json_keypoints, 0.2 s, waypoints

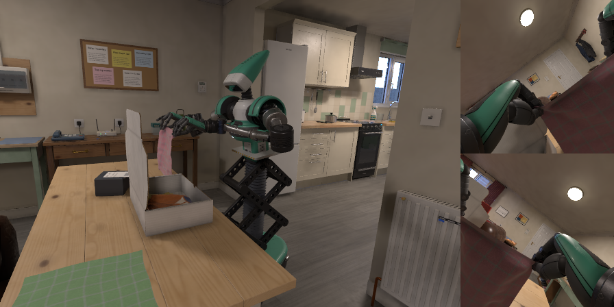R 517 -82 1048, 78 11 -61, 60 8 79, 0, tips 12 41 124, 21 47 124, 3 46 125, -12 47 122, -28 86 110. L 514 123 1043, 78 -12 -61, -60 9 -79, 0, tips 15 -42 124, 21 -50 126, 6 -46 125, -13 -47 121, -28 -49 109. Base. Camera 841 1266 1205, -47 -86 -21, -88 47 3
{"right": {"points": [422.7, -94.8, 1121.0, 510.8, -82.7, 1039.9, 522.9, -81.1, 1055.7], "thumb": [12.3, 41.2, 123.6], "index": [21.3, 46.6, 124.4], "middle": [2.6, 46.4, 124.8], "ring": [-12.3, 46.9, 122.0], "little": [-27.7, 85.6, 109.7]}, "left": {"points": [419.5, 137.3, 1116.1, 507.6, 124.2, 1035.0, 519.6, 122.5, 1050.8], "thumb": [15.4, -42.2, 123.8], "index": [21.5, -50.1, 125.6], "middle": [5.6, -45.9, 124.6], "ring": [-12.9, -46.6, 121.2], "little": [-27.7, -48.9, 109.3]}, "base": [0.0, 0.0, 0.000]}

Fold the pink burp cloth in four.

{"right": {"points": [403.3, -96.8, 1110.4, 500.2, -83.6, 1040.1, 510.4, -82.2, 1057.2], "thumb": [20.5, 76.9, 103.5], "index": [18.1, 26.8, 113.8], "middle": [5.3, 36.9, 119.4]}, "left": {"points": [403.5, 138.0, 1106.5, 499.0, 124.0, 1034.5, 509.4, 122.5, 1051.5], "thumb": [20.4, -77.1, 104.3], "index": [18.3, -26.4, 113.4], "middle": [4.8, -36.4, 118.7], "ring": [-12.9, -46.4, 121.1]}, "base": [0.0, 0.1, 0.000]}
